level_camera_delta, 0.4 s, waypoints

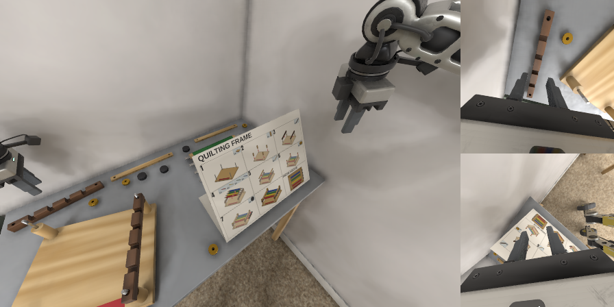R 283 229 340, 18 98 10, -3 11 -99, 38. L -615 433 286, 0 100 0, 65 0 -76, 38. Base. Head 0 45. Camera 560, 0 71 71, 100 0 0

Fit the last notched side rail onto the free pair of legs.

R500500500 L500611500501500500500 B500500500
